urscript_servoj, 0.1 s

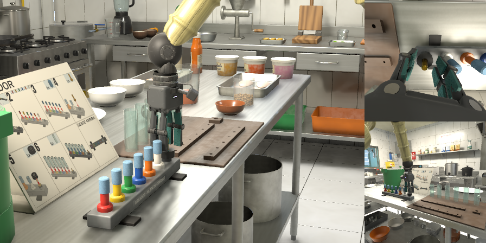R joints 141 -1 5 103 -3 -38 47, 744 -167 967, 0 0 -100, 64 77 -1, 47. Torso joints 623. Base. Camera 803 1325 1388, -6 -97 -24, -100 7 -1
servoj([2.4673, -0.0243, 0.0866, 1.8061, -0.0608, -0.6673, 0.8211])
rq_move(147)
set_torso([0.623])
set_base([0.000, 0.000, 0.0000])

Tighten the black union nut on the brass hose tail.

servoj([2.4537, 0.0627, 0.1610, 1.8036, -0.2351, -0.6838, 0.5071])
set_base([0.000, 0.000, 0.0002])
